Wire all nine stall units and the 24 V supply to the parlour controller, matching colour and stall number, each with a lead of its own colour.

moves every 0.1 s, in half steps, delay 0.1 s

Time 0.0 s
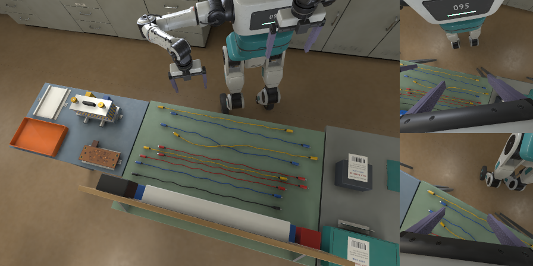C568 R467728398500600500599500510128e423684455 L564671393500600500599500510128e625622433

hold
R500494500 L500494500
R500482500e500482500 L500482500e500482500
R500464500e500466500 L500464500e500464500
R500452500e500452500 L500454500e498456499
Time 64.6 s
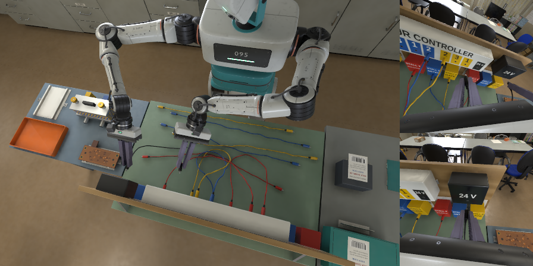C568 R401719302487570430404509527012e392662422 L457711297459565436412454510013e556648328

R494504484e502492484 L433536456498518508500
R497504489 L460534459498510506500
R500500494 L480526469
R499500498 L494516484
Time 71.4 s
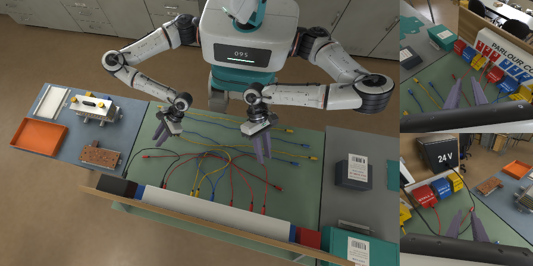C568 R426734333439572466456505589027e402666390 L544710302519576438420476445028e598637326

R533528530502528501500e540498441 L611518505505474491500
R531528530502528501500e543498444 L609524506505474489500
R529530529502530501500e541504451 L604530507505474489500
R527532529502530501500e542508456 L599540510505474491500
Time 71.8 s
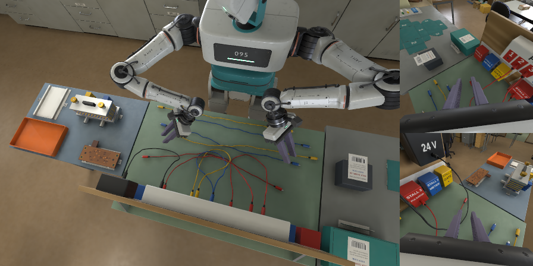C568 R433741339433571481476503597027e411667377 L568715303536576446431483430028e613638330

R530532527502528501500e538506461 L594550512505476491500
R528532527502528499500e539504465 L579566514505476491500
R526534526502528499500 L564578516505474491500
R521536527502528501500e537510473 L549588518505474491500
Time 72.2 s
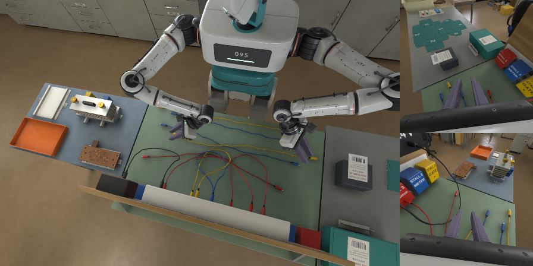C568 R439748345430571497498502600027e420668368 L588728306550575458445490417028e622646332

R522538525502528501500e537502473 L539594524504476493500
R519540522500528500500e531502478 L535596529504478493500
R514540523502526501500e528510483 L535594531506478493500
R508538517502524499500e517520492 L532582532504478493500
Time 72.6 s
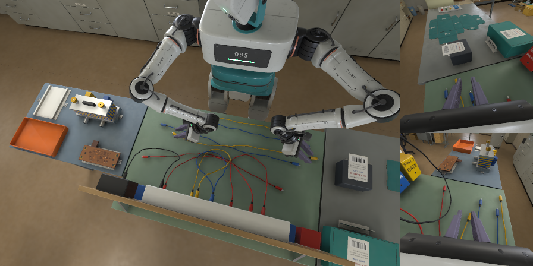C568 R444756351431571513520501598027e428671363 L597749312562573471461496408028e619658327

R502538513501522498500e509528498 L531572532504480495500
R500530508500516500500 L523554527503486497500
R499518504500510500500 L515534519502492499500
R498508501 L508516509
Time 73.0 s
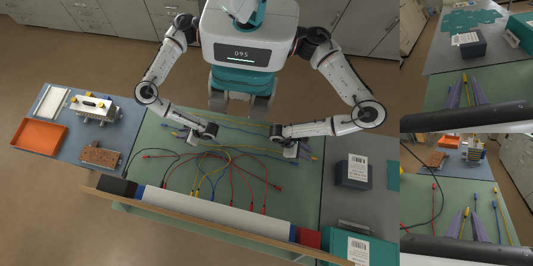C568 R444764354433570524534500594027e431675361 L603763318568571481474500404028e616668325

R498502499500502500500 L501504502500498500500
hold
hold
hold
R500500500 L500498500
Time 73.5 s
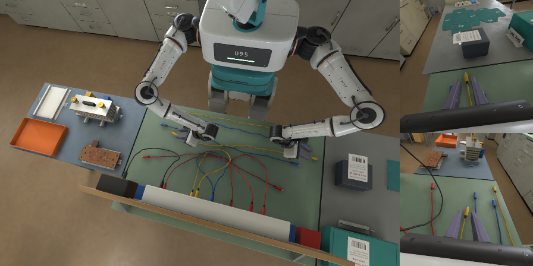C568 R444764354434570525536500593027e431676362 L604764319569571482475500403028e616670325

L498498499
R502500501
hold
hold
R498500501 L502502499
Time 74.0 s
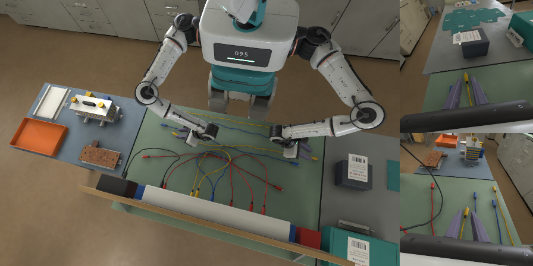C568 R444764354434570525536500593027e431676362 L603764319568571482475500403028e616670325

R488508505500506500500 L513508498500498500500
R479518509500514500500 L524518496500494500500
R477526508500518500500 L528526496500492500500e520518510
R479530507500516500500 L526530495500492500500e525530513
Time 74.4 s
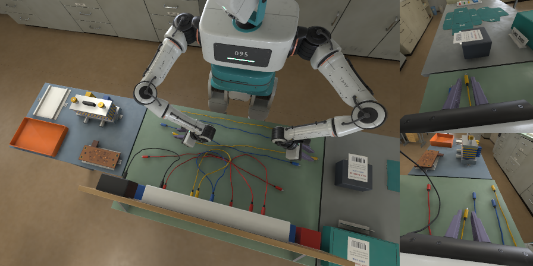C568 R441767355435570530542500591027e429677363 L607767318569571484478500402028e617670326

R488528507500510500500 L518528497500494500500e518530511
R495522503 L508522500e505514504
R498514501 L502514501
hold
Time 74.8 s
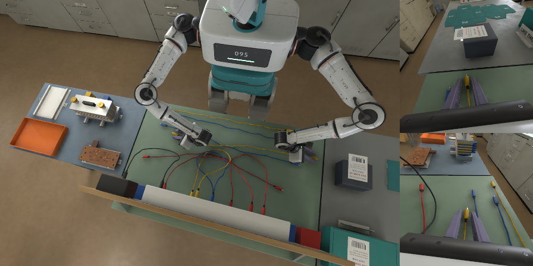C568 R439773356437570534548500588027e428681364 L610773318570571487481500402028e620676328

hold
R501500498500500500472 L500500500500500500472
hold
hold
hold
